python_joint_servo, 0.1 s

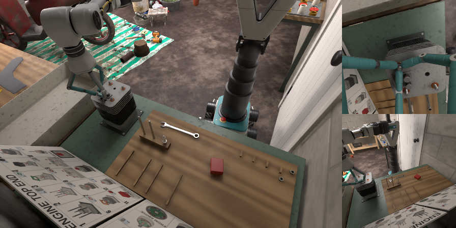R joints 73 76 -62 99 86 -98 -104, 524 -535 149, 0 0 -100, -59 81 0, 9, tips 0 -10 168, 10 5 168, -10 6 168. Torso joints 316. Base. Camera 905 -74 662, -57 -25 -78, -32 94 -7
arm.servo_j([1.267, 1.324, -1.083, 1.732, 1.499, -1.712, -1.824])
arm.gripper.move(0.009)
arm.move_thumb(0.000, -0.010, 0.168)
arm.move_index(0.010, 0.005, 0.168)
arm.move_middle(-0.010, 0.006, 0.168)
torso.move(0.316)
base.move(0.000, 0.000, 0.000)

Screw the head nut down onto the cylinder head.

arm.servo_j([1.251, 1.326, -1.066, 1.735, 1.497, -1.714, -1.336])
arm.gripper.move(0.000)
arm.move_thumb(0.000, -0.002, 0.163)
arm.move_index(0.000, 0.000, 0.162)
arm.move_middle(-0.001, 0.001, 0.162)
